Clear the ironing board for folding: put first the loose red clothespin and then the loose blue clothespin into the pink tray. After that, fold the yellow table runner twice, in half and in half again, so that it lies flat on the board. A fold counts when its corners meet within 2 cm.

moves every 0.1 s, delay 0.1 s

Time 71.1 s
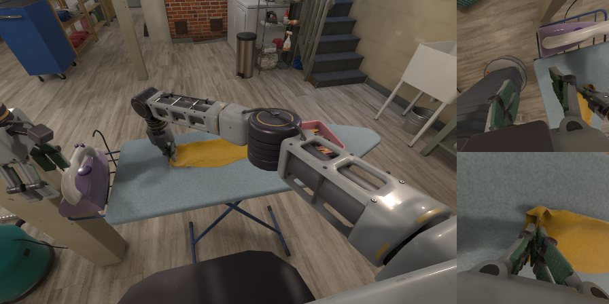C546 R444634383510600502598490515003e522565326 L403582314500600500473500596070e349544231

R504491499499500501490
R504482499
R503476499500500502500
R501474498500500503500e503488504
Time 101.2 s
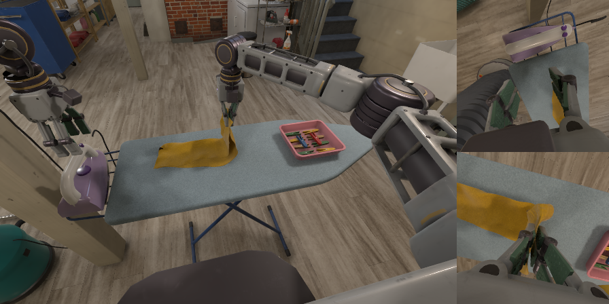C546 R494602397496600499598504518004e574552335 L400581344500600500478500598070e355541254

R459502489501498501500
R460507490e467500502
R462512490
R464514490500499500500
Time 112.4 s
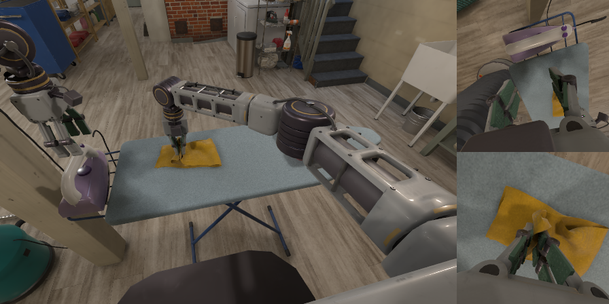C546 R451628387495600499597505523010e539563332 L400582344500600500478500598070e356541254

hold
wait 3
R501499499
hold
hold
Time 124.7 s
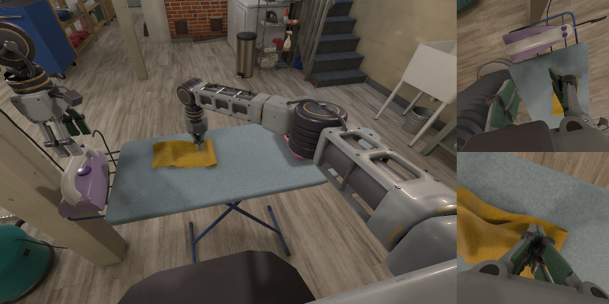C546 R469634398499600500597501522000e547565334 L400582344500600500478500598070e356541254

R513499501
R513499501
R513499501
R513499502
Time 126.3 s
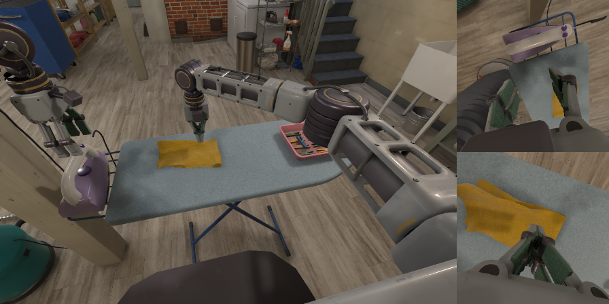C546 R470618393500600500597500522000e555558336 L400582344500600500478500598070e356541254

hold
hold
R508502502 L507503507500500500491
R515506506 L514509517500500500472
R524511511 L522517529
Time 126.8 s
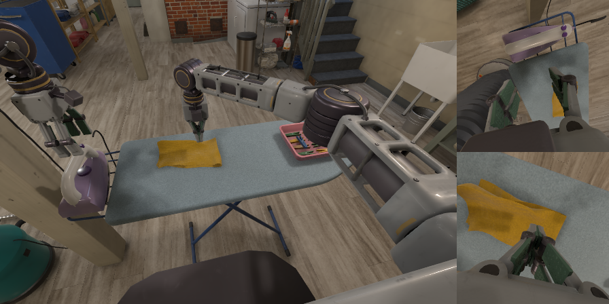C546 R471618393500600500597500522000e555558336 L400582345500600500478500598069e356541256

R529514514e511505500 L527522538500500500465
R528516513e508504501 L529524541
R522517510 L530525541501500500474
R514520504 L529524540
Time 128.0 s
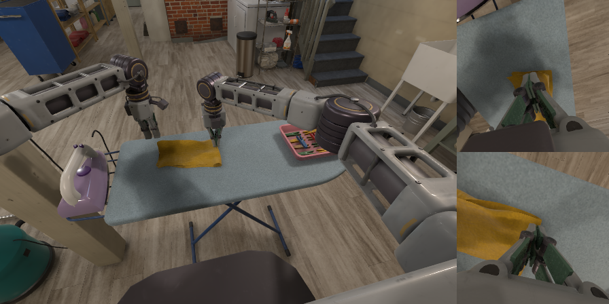C546 R485629400500600500597500522004e563562335 L431613388500600499478501598000e391552295

R535464488499500500531e534483498 L505523509
R542463487 L500521507
R543464487500500500528 L499518506
R544464487 L498517504
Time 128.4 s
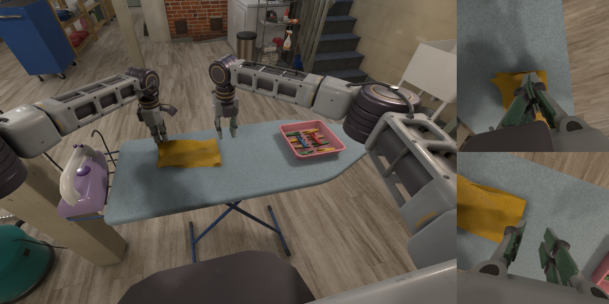C546 R497614396500600500597500522039e578555334 L434623394500600499478501598000e398556299

R544464486499500500527 L499518502
R543465486 L500515500
R540467487499500499514 L499510499
R530474490
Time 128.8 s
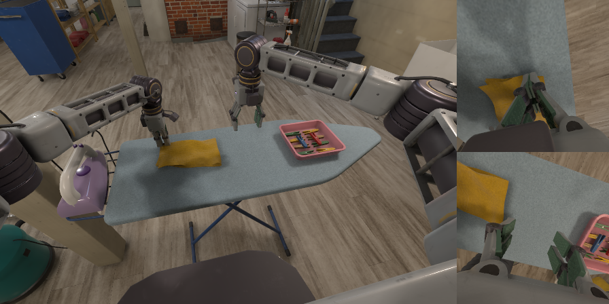C546 R516600391499600501597501522075e596551328 L433630396500600500478500598000e401560300

R517485494 L499505497
R507493498 L500497498
L500484497
L502474489e491486497
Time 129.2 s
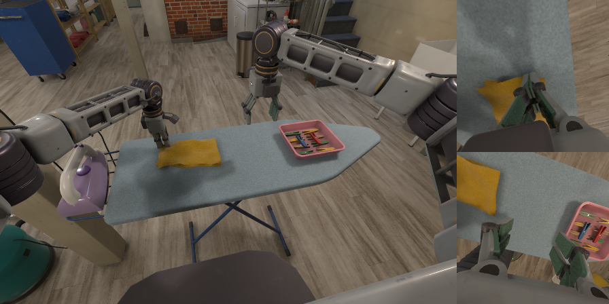C546 R525593388500600500598500522080e603549325 L433631396500600500478500598000e401560300

L504472480
L506470475
L506472474
L505476479
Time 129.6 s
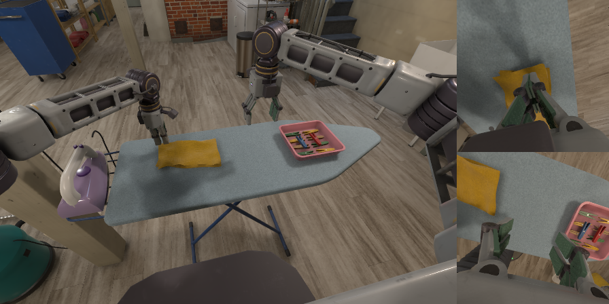C546 R525593388500600500598500522080e603549325 L435622389500600500478500598000e393554297

L504483485
L502490492
L501496496
hold
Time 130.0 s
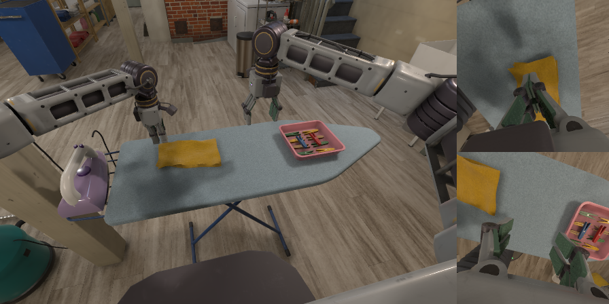C546 R525593388500600500597500522080e603549325 L437614383500600500478500598000e388551294

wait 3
R499498498 L499498498
R498498498 L498498498
hold
hold
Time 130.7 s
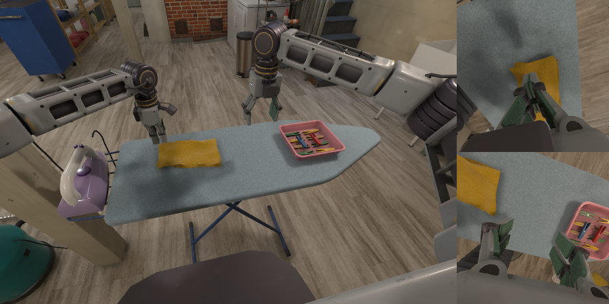C546 R524593388500600500598500522080e602549325 L437614383500600500478500598000e388551294

hold
L501504495502500500510
L502511490505500501522
L503520484508500502500
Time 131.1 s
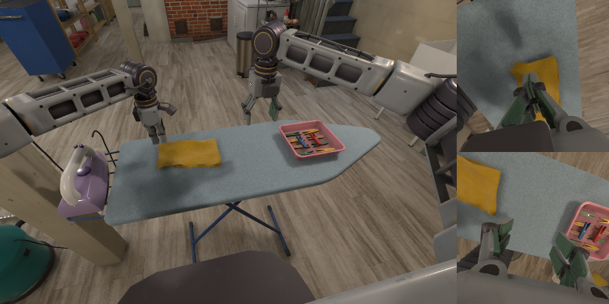C546 R524593388500600500598500522080e602549325 L437616382500600502478498597005e386552292

L504524482509500502512
L503526485507500501500
L501524491504500500500
L500520496502500500500
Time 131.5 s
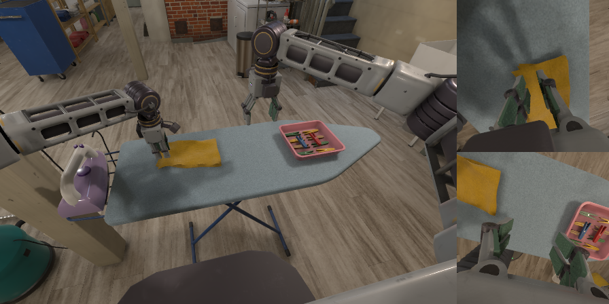C546 R524593388500600500598500522080e602549325 L438626377497599513478487597025e380555288

L500516498
L500509500
L499504500
L498500503
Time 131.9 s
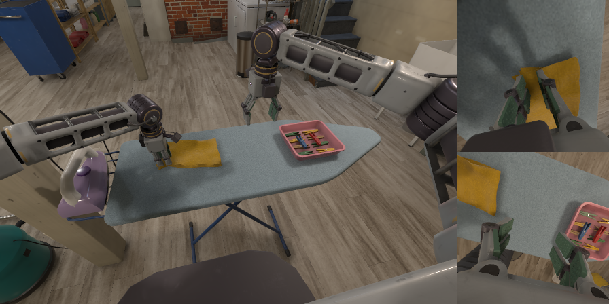C546 R524593388500600500597500522080e602549325 L438633376497599514478486597025e380558288

L496499506
L495499509
L494498509
L495498507
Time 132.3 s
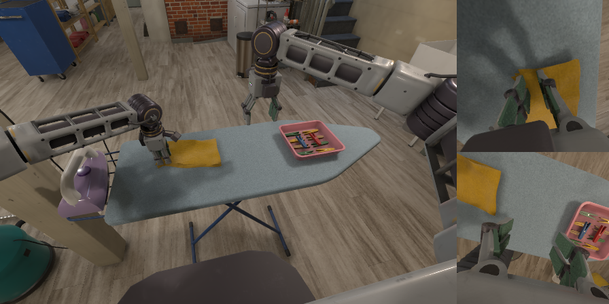C546 R524593388500600500598500522080e602549325 L437633380497599513478486597025e382558289

L497497504
L498492502
L499486502500500500491
L502480506498500500500
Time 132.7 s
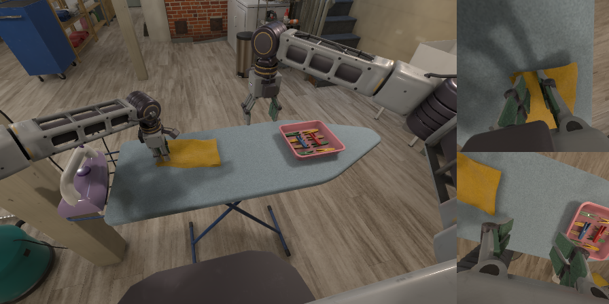C546 R524593388500600500597500522080e602549325 L435632381497599513478486597025e382558289

L505477512495500499484
L507475518493500499500
L508475522493500499493
L508479518494500499500
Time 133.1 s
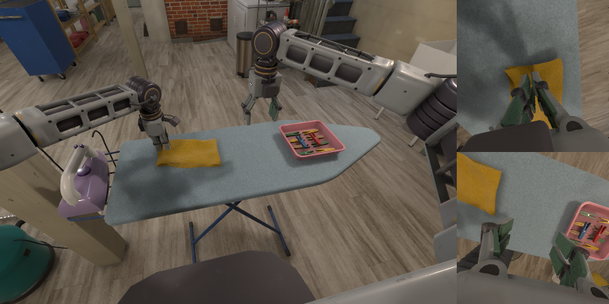C546 R524593388500600500598500522080e602549325 L437622388498600506478494597004e393554296

L505485512495500499500
L502491505
hold
hold
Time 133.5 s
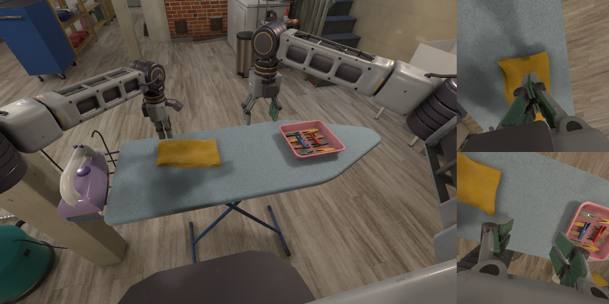C546 R524593388500600500598500522080e602549325 L440617392500600499478501598000e399553299

hold
L492503500
L485507501500500501500
L475512501500500502500
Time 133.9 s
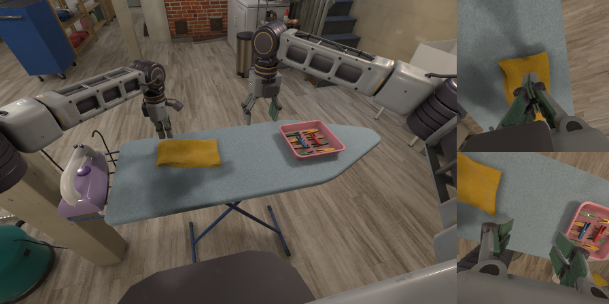C546 R524593388500600500598500522080e602549325 L439617393500600500478500598000e399553299

L470514502500500503500
L470517501499500503500
L476519501499500502500
L485519500
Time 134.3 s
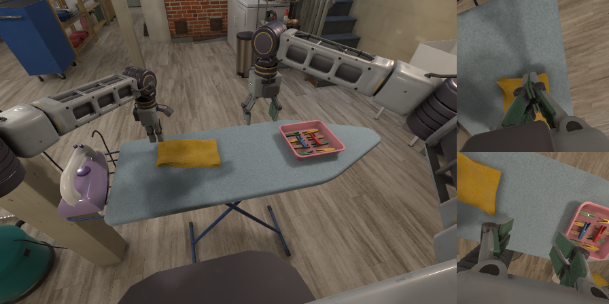C546 R524593388500600500598500522080e602549325 L428624394496600499478500598000e398556299

L494519499
L499517498501500501500
L500512498
L499506499
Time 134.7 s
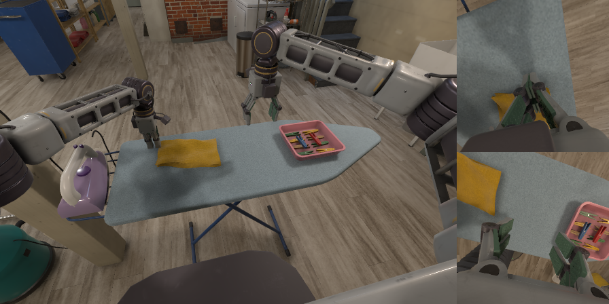C546 R524593388500600500597500522080e602549325 L424633395495600499478500598000e398560298

L499502501
L498501504501500500500
L498500507502500501500
L498500509503500501500
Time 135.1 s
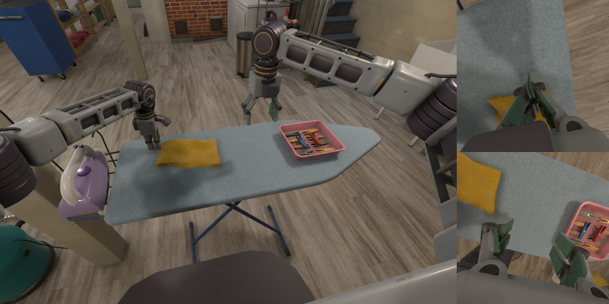C546 R524593388500600500598500522080e602549325 L424634396495600499478500598000e399561299

L498500509503500501500
L497500508
L498498506502500501500
L499494503500500500500
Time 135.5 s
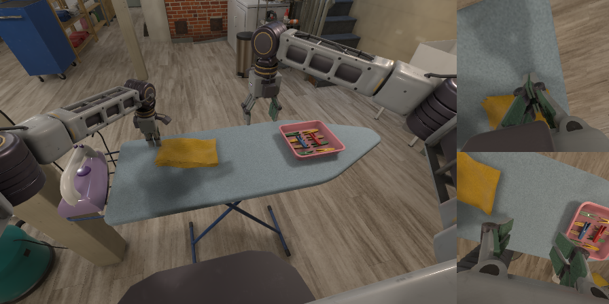C546 R524593388500600500598500522080e602549325 L423634400494600502478496597000e403561301

L500488500
L503482496498500499500
L507479491497500499500
L514478485498500498500
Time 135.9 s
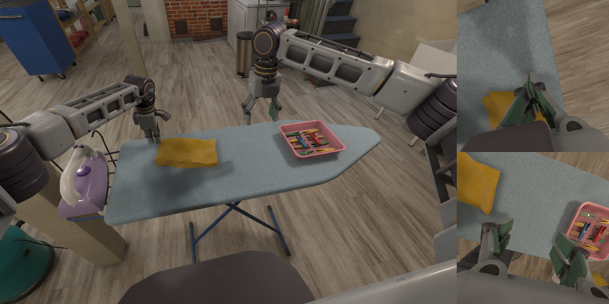C546 R524593388500600500598500522080e602549325 L424629400495600501478498598000e404558301

L520478480499500497500
L522479477500500497500
L522480478500500497500
L518483482
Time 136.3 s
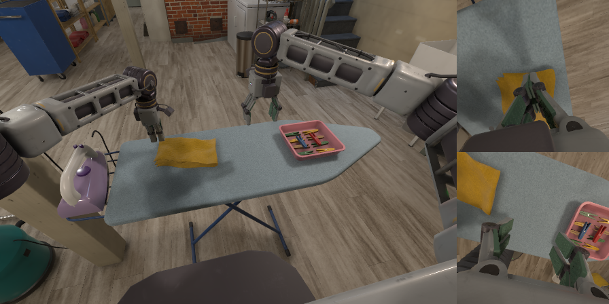C546 R524593388500600500598500522080e602549325 L431622394498600500478500598000e397555298

L513487486500500498500
L507493492
hold
L500498498
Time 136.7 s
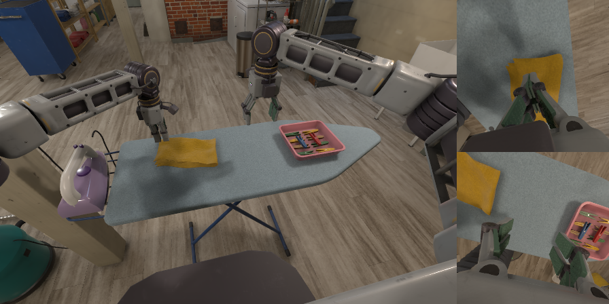C546 R524593388500600500598500522080e602549325 L436617388500600500478500598000e393553296

hold
hold
L499500500500501500510
L498503502499502500529
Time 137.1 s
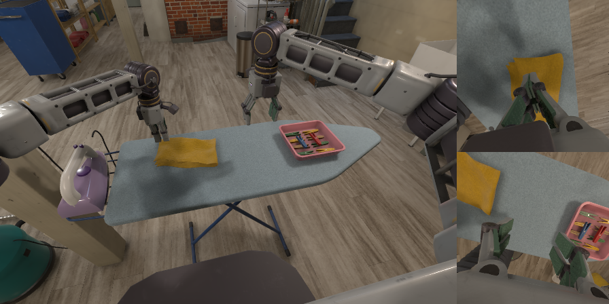C546 R524593388500600500597500522080e602549325 L437617388500600500478500598000e393553296

L498506503498504500500
L499507504498506500533
L499507505498507500500
L498507506497506500531
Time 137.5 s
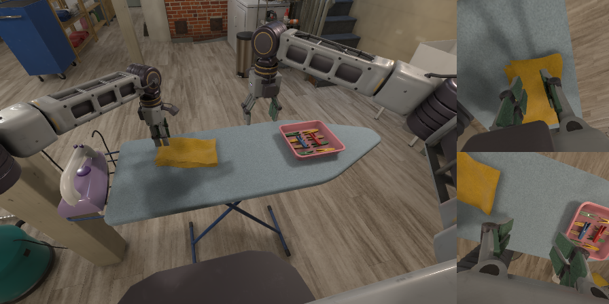C546 R524593388500600500598500522080e602549325 L436620390500600497485503599046e396555298

L498508506497506500500
L498508505498506500530
L497508504498507500500
L498507504498507500529
